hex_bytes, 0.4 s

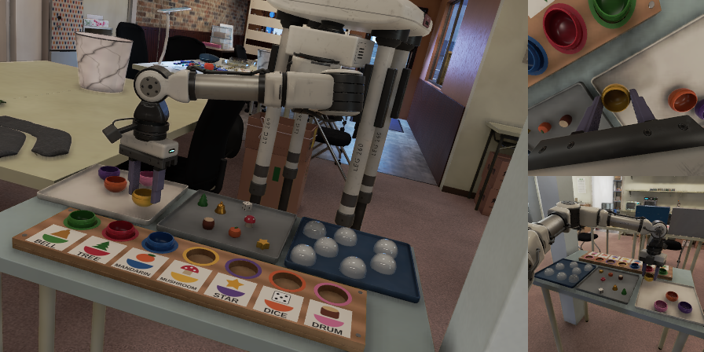R -186 359 833, 0 100 0, -89 0 46, 48. Base. Camera 411, 6 32 95, 98 -17 0

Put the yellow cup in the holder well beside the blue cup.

95A4996F9800800800962800800800
